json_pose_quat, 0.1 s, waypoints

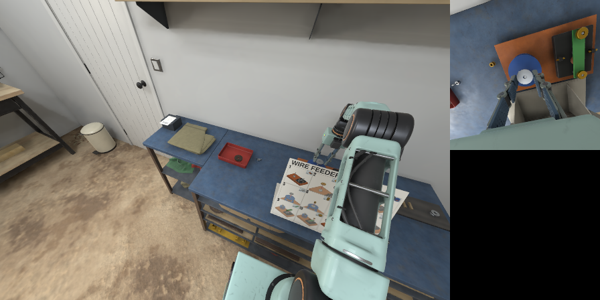R 674 -114 938, 0 0 -100, -4 -100 0, 39. Base. Camera -5 165 1544, 65 26 -71, 37 -93 0
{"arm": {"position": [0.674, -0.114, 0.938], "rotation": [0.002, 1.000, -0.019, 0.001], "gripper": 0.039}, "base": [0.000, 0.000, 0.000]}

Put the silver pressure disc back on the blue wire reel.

{"arm": {"position": [0.674, -0.114, 0.909], "gripper": 0.030}, "base": [0.000, 0.001, 0.000]}
